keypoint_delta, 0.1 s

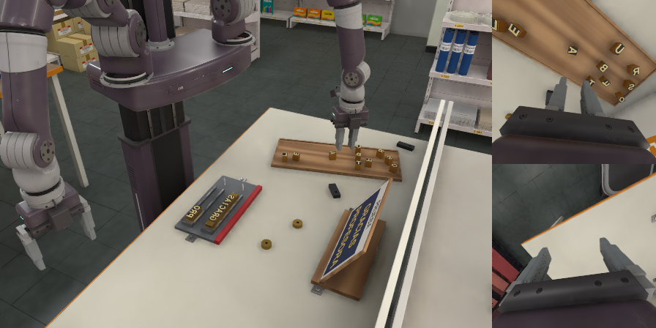R -360 578 567, 0 100 1, 68 -1 73, 94. L 288 658 1054, -1 100 1, 99 1 16, 29. Base. Camera 751, -1 57 82, 100 2 0

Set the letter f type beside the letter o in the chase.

R500500500 L502500500499500500499499501 B500500500
